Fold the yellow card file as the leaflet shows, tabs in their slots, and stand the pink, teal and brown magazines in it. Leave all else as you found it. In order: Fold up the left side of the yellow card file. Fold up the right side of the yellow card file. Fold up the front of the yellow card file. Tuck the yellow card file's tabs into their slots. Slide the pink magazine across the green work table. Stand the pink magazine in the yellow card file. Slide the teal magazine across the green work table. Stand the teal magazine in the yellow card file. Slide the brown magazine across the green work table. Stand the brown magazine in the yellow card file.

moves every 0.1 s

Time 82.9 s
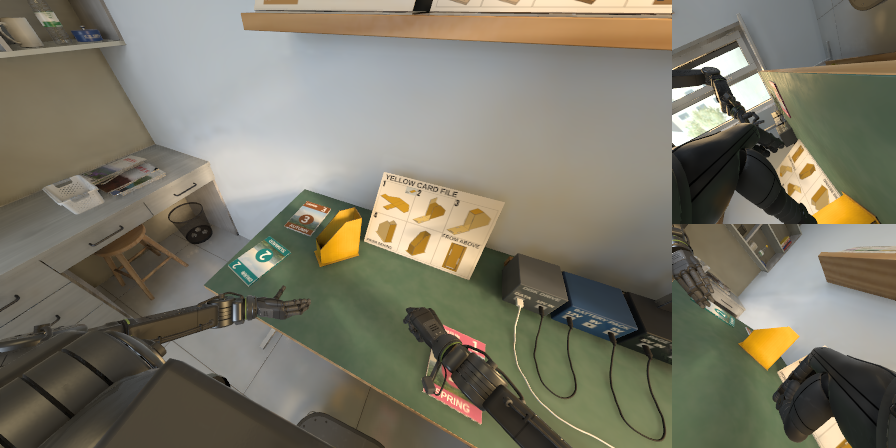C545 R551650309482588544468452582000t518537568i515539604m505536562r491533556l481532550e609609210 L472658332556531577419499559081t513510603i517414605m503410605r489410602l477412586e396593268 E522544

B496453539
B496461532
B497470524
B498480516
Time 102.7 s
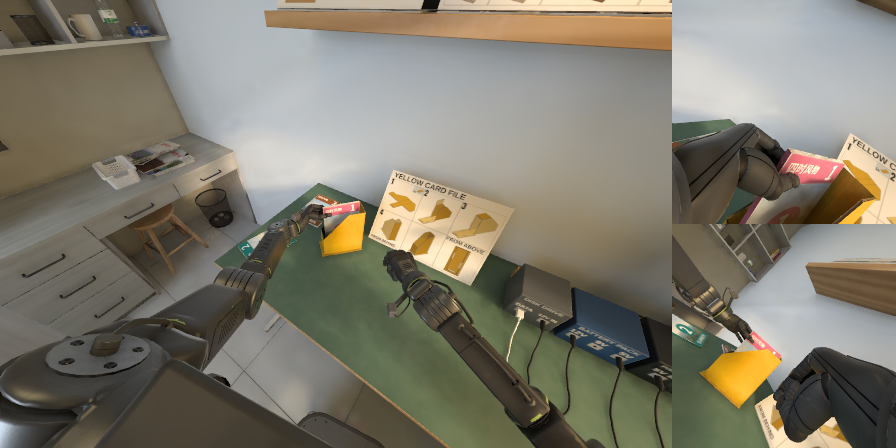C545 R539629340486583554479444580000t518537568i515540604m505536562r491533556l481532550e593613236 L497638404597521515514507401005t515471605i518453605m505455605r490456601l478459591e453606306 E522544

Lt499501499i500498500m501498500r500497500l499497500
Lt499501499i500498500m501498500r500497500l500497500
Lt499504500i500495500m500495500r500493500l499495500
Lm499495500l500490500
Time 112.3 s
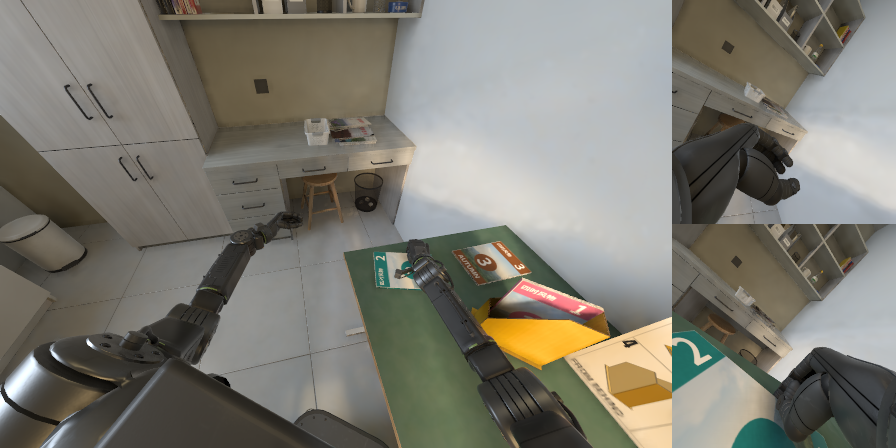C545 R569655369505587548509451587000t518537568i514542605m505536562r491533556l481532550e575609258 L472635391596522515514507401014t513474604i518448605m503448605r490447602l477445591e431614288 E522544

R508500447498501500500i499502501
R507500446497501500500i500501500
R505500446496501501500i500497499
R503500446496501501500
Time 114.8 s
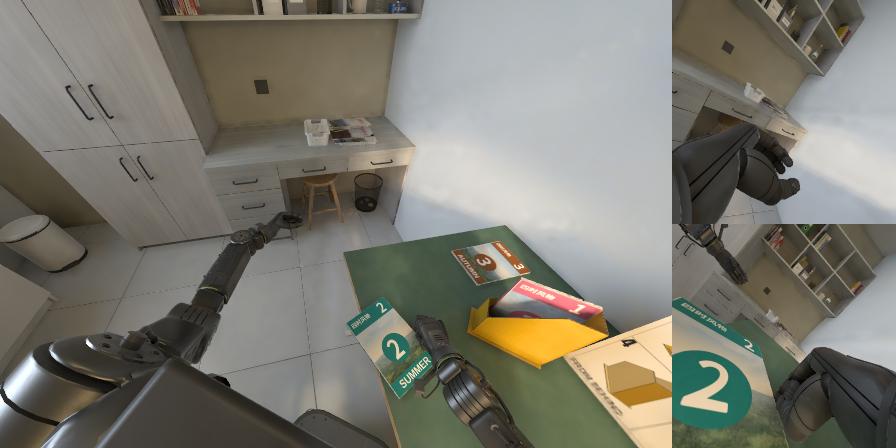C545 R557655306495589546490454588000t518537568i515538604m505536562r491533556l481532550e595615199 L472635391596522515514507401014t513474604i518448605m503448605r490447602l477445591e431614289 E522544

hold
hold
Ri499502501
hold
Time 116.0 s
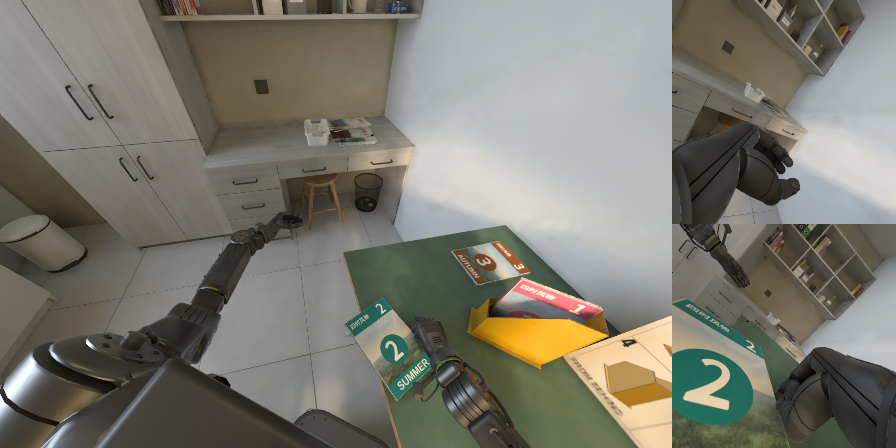C545 R556655306494588547489453588000t518537568i515540604m505536562r491533556l481532550e595616199 L472635391596522515514507401014t513474604i518448605m503448605r490447602l477445591e431614289 E522544

R509481497500501500500 L501509472484498495500t500505500i500495500m500494500r500495500l500495500
R518477489500502500500 L502517452473497492500
R526480480500504500500 L503522436464497489500m500498501
R535484470499505500500e523473471 L505526426459497487500
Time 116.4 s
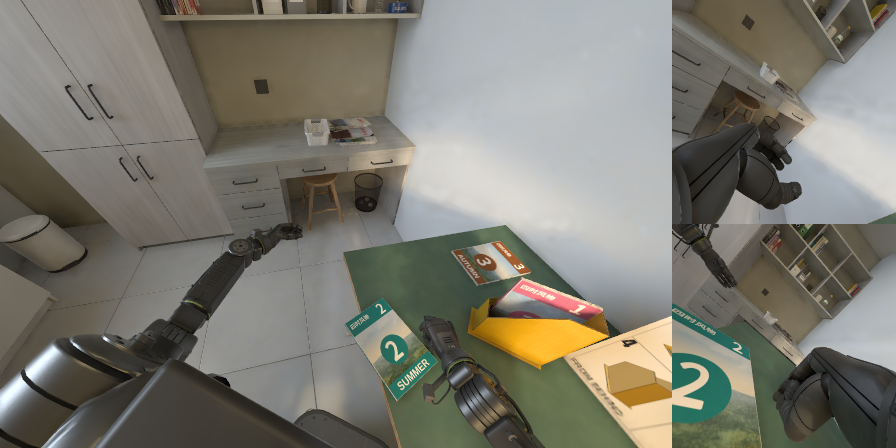C545 R561649303495588547491453588000t518537568i515539604m505536562r491533556l481532550e600611195 L473640378597518513517480403024t513479604i518443605m503442605r490442602l477440591e419613278 E522544

R541486464499506500500e523467465 L506527422456496486500
R544488461499506500500 L507527421455496486500e448460482
R544489460499507500500 L509526422456496486500e457460490
R544489460499507500500 L513521430462497488500
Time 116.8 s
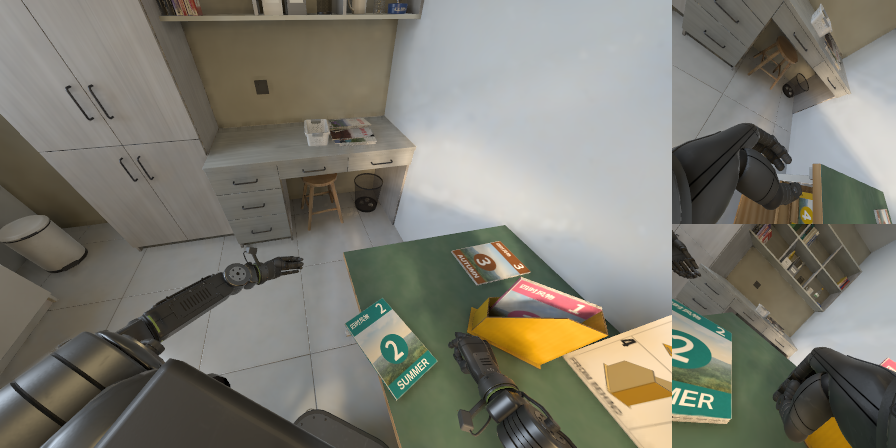C545 R576645291498589546498454589000t518537568i515539604m505536562r491533556l481532550e607600183 L475649353599509512514433427024t513479604i518443605m503443606r490442602l477440591e401601270 E522544

R544489460499507499500 L518516440469497491500
R544489460499507499500 L523510447474498493500
R542490462498506499500 L526508451477498494500
R530492473 L525505456480498495500e496483518
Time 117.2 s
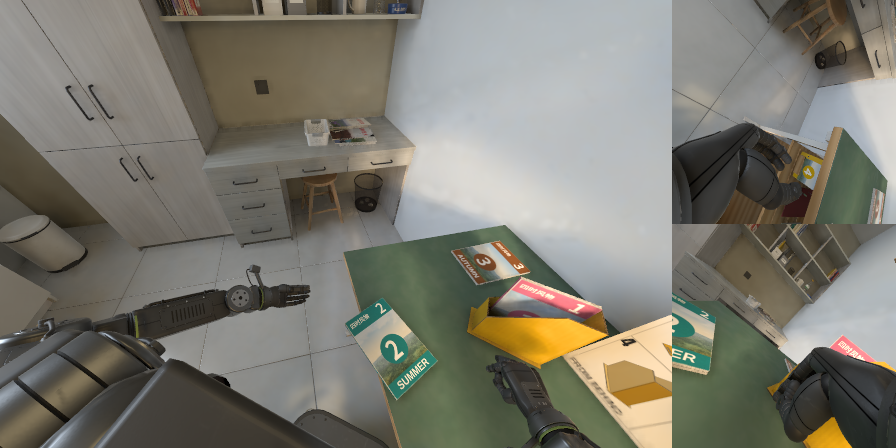C545 R591641278502590545504455589000t518537568i515539604m505536562r491533556l481532550e609586170 L482653334599503514509412454024t513479604i518443605m503443606r490442602l477440591e395591275 E522544

R516496485 L522504462483498496500
R506499494500502499500 L520503466485498497500
L521504464483497496500
L524505458481497496500
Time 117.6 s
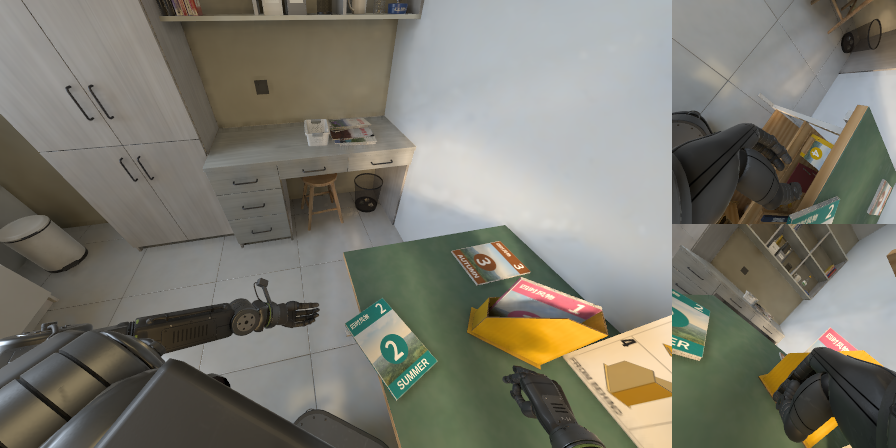C545 R595640274503590544506456590000t518537568i515539604m505536562r491533556l481532550e608582167 L490655321599501516506404473024t513479604i518443605m503443606r490442602l477440591e395594271 E522544

R500500499500500500500 L528506453479497495500
L530506450479497495500
L523504461483497496500
L513502477
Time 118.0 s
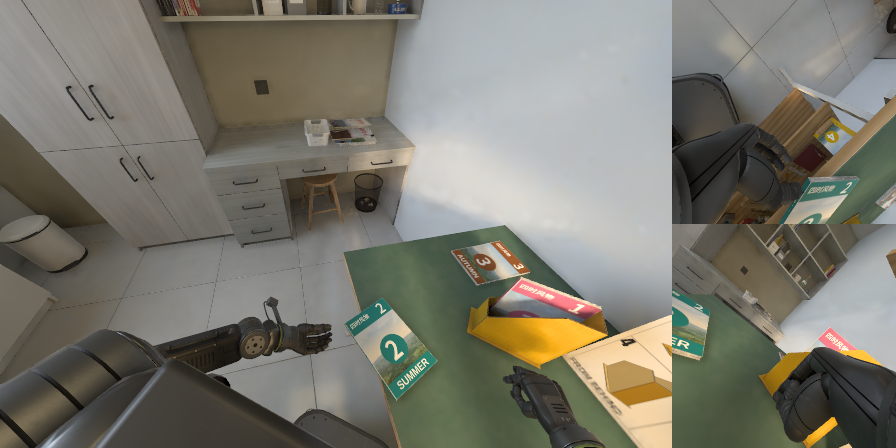C545 R595640274503590544506456590000t518537568i515539604m505536562r491533556l481532550e608582167 L499657306598500520501400496024t513479604i518443605m503443606r490442602l477440591e399602259 E522544

hold
hold
hold
hold
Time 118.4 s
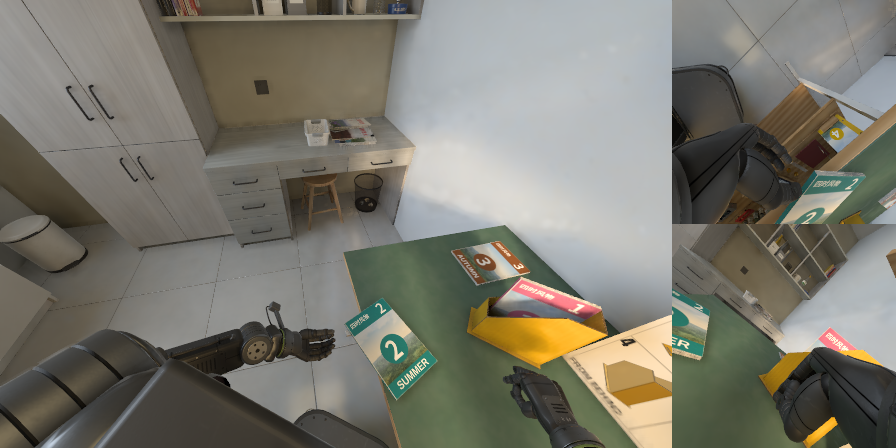C545 R595640274503590544506456590000t518537568i515539604m505536562r491533556l481532550e608582167 L500657303598500520500400500024t513479604i518443605m503443606r490442602l477440591e400603258 E522544

hold
hold
L499501501
hold
hold
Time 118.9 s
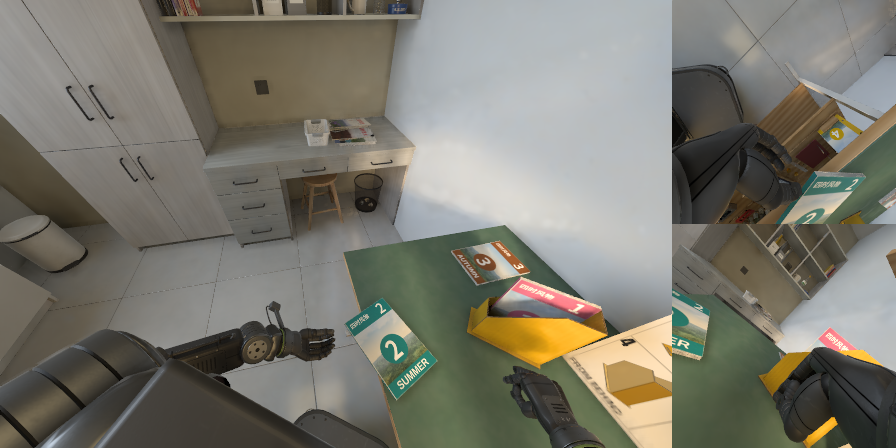C545 R595640274503590544506456590000t518537568i515539604m505536562r491533556l481532550e608582167 L500658304598500520500400500024t513479604i518443605m503443606r490442602l477440591e400603258 E522544

hold
L510500502
L521500505
L529500506
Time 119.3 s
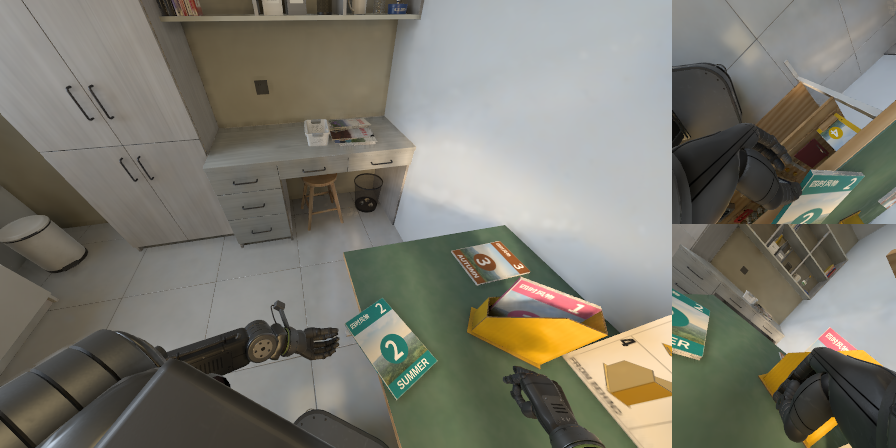C545 R595640274503590544506456590000t518537568i515539604m505536562r491533556l481532550e609582167 L503658305598500520500400500024t513479604i518443605m503443606r490442602l477440591e402606258 E522544

L530499507
L528499506
R499499500 L526499505
L524500505
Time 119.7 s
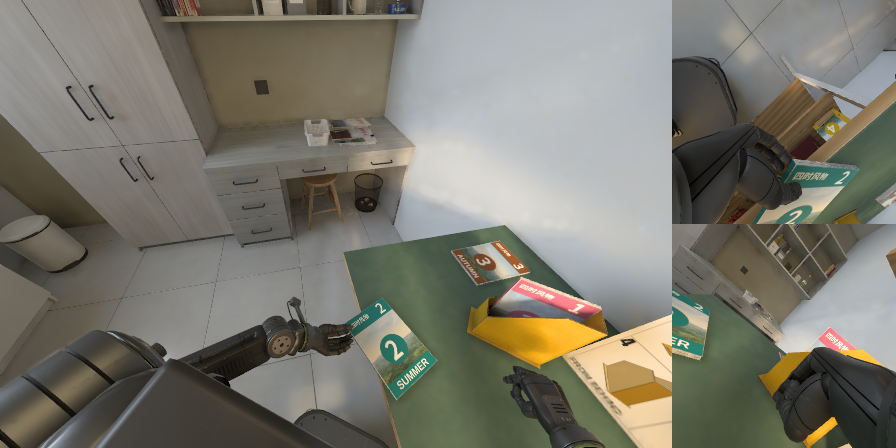C545 R595640274503590544506456590000t518537568i515539604m505536562r491533556l481532550e608582167 L513658307598500520500400499024t513479604i518443605m503443606r490442602l477440591e410613257 E522544

L522500504
L515499503
hold
hold
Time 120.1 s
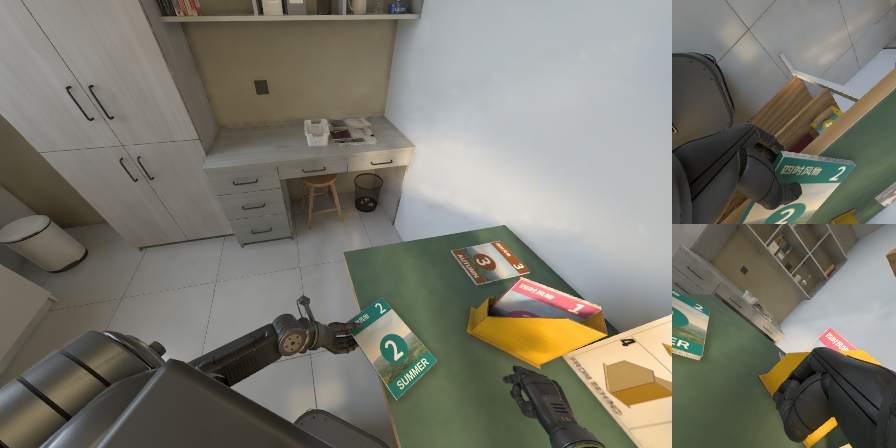C545 R594640274503590544506456590000t518537568i515539604m505536562r491533556l481532550e608582167 L518658308598500520500400500024t513479604i518443605m503443606r490442602l477440591e416617257 E522544

L500500500
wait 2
Lt500495500i500504500m500506500r500505500l500505500
hold
Lt500495500i500504500m500506499r500505500
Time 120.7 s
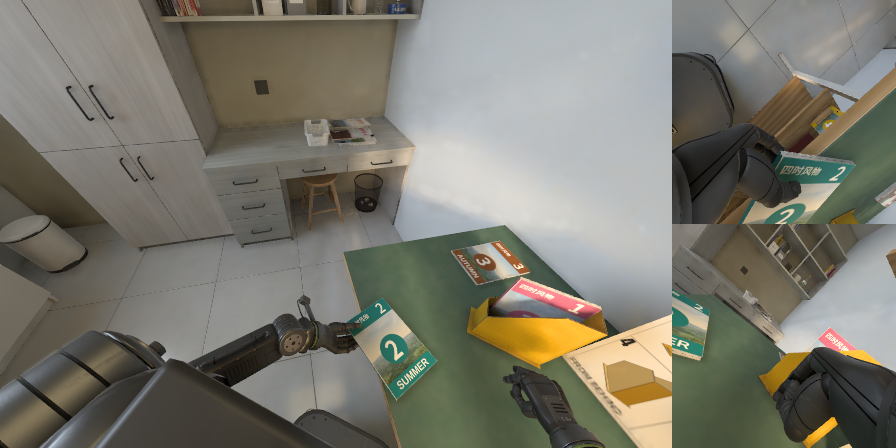C545 R595640274503590544506456590000t518537568i515539604m505536562r491533556l481532550e608582167 L519658308598500520500400500017t513476604i518445605m503447606r490446602l477444591e416617257 E522544

Lt500496500i500505500m500506499r500505500l500504500
Lt500496500m500505500r500505500l500504500
Lt500496500i500505500m500504500r500505500l500504500
Lt500496500i500505500m500505500r500506500l500504500
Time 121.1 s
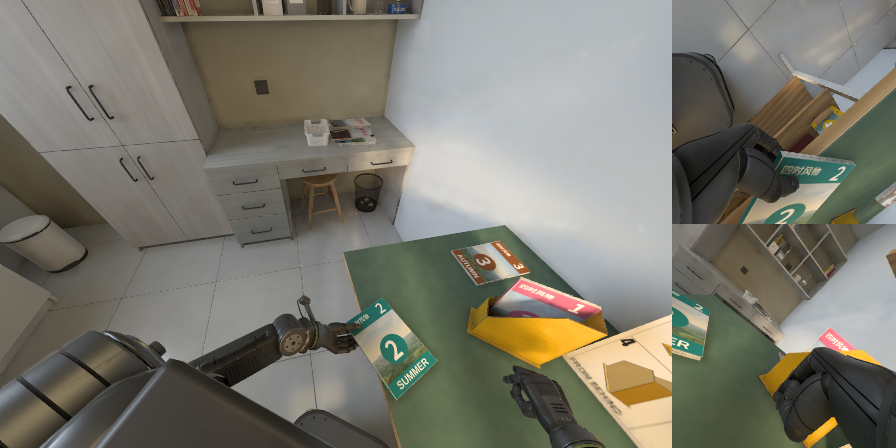C545 R595640274503590544506456590000t518537568i515539604m505536562r491533556l481532550e608582167 L519658308598500520500400500008t513472604i518450605m503452605r489451602l477448591e416617257 E522544

Lt500501500i500505500m500501500r500506500l500504500
Lt500501500i500505500r500505500l500504500
Lt500498499m500502499r500502499l500505500
Lt502479492i499508496m500506497r501504498l500506500
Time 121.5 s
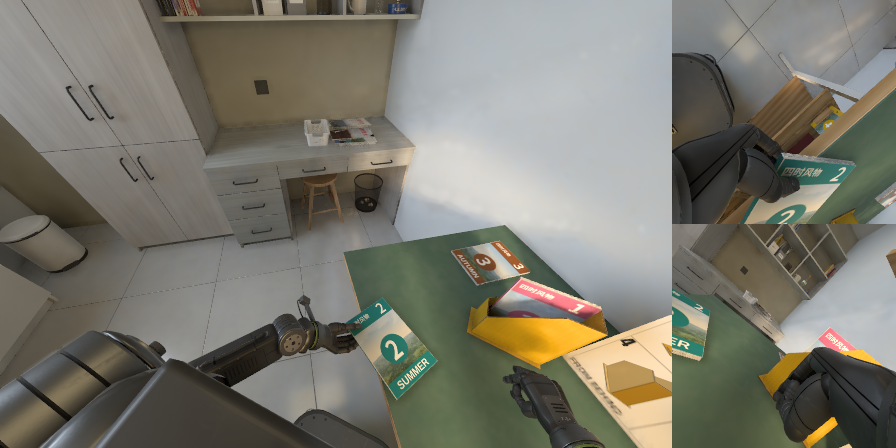C545 R595640274503590544506456590000t518537568i515539604m505536562r491533556l481532550e608582167 L518658308598500520500400499007t513473605i518454606m503454605r489455603l477453592e416617257 E522544

Lt505464481i499515491m501510495r501505498
Lt507457471i498521487m501512493r501506497
Lt507458472i499521488r501507497l501503499
L499496500t507459473l502504499
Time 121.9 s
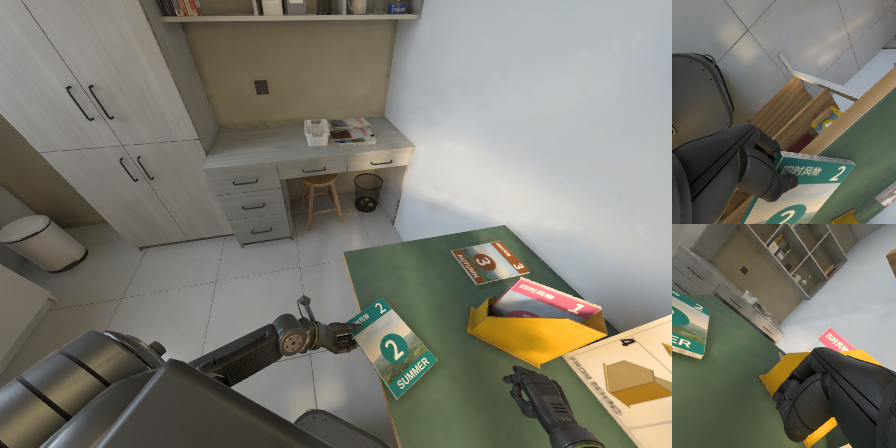C545 R594640274503590544506456590000t518537568i515539604m505536562r491533556l481532550e608582167 L519658308598500520500400499002t513469604i518455605m504455605r489455603l477456592e416617257 E522544

L499489500m500512493
L502478500501501499500
L506465500504502499500
L511456501509504498500e499500505
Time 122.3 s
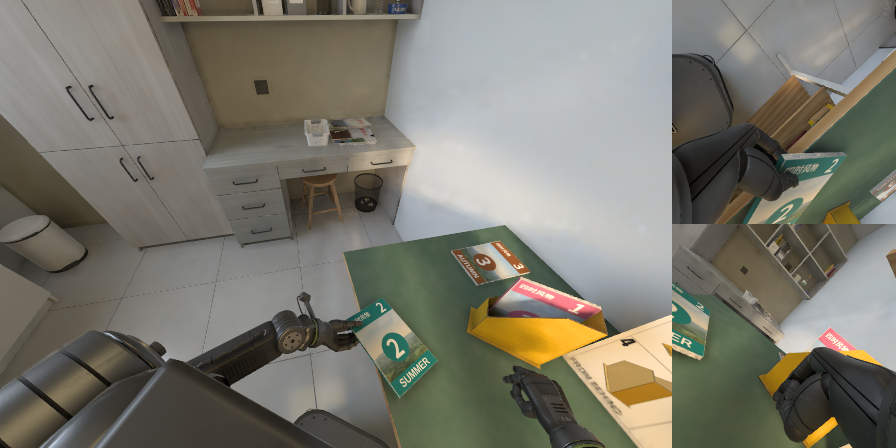C545 R595640274503590544506456590000t518537568i515539604m505536562r491533556l481532550e608582167 L519652308598500519500400497002t514470604i518455605m502456604r490457602l478459592e416617256 E522544

L515452502515506498500e501500509
L518452503519508497500m502511495l499500500e504501513
L520454503521509497500
L522455504522510497500
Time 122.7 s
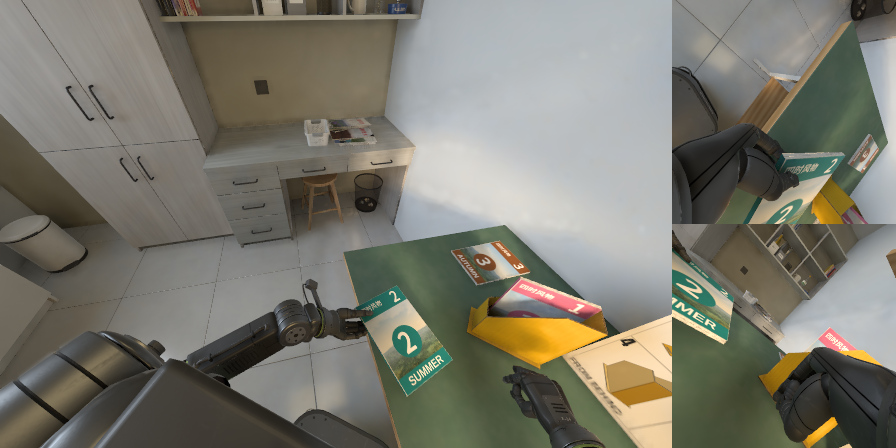C545 R594640274503590544506456590000t518537568i515539604m505536562r491533556l481532550e608582167 L525636309599495510497403478001t514470604i518455605m501456604r490457602l477459591e417617260 E522544

L523457504523510497500
L524459504523510497500
L525460504523510497500t504459473m503511494
L526461504522510498500
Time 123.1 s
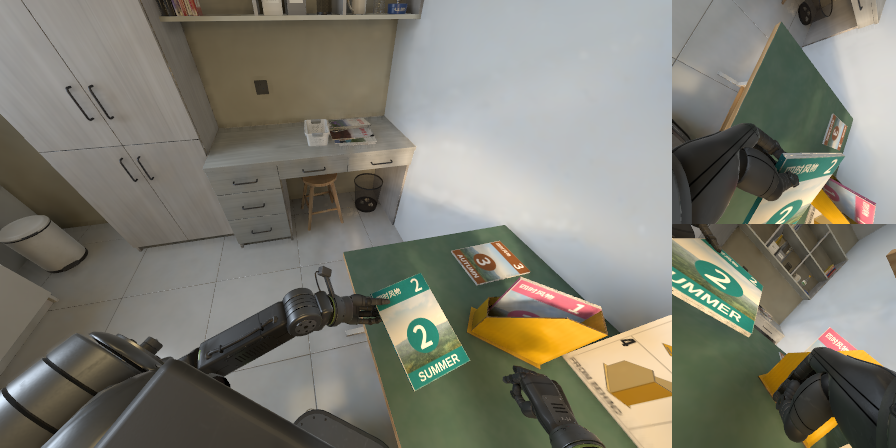C545 R594640274503590544506456590000t518537568i515539604m505536562r491533556l481532550e608582167 L533621310600492497491412453001t514470604i518455605m502456605r490457602l477459591e422619266 E522544

L526462505522509498500
L526463506522509497500e520500531
L527464506522509497500e520497533
L527465506522510497500e520495534
